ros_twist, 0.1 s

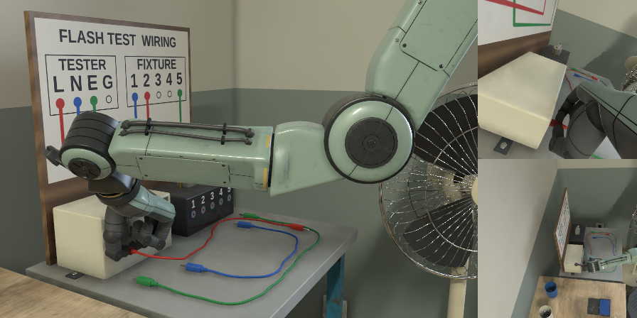R 448 425 917, 24 17 -96, 58 -82 0, 0, tips 21 44 128, 24 67 131, 8 54 76, -13 52 67. Base. Camera -323 498 1234, 93 -32 -20, -33 -94 0

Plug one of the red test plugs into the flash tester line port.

twist: {linear: {x: 0.000, y: 0.000, z: 0.000}, angular: {x: 0.00, y: 0.00, z: 0.00}}
gripper: {position: 0.000}
thumb: {thumb_x: 0.000, thumb_y: 0.000, thumb_z: 0.000}
index: {index_x: 0.000, index_y: 0.021, index_z: 0.001}
middle: {middle_x: 0.000, middle_y: 0.000, middle_z: 0.000}
ring: {ring_x: 0.000, ring_y: 0.000, ring_z: 0.000}
cmd_vel: {linear: {x: 0.000, y: 0.000}, angular: {z: 0.00}}
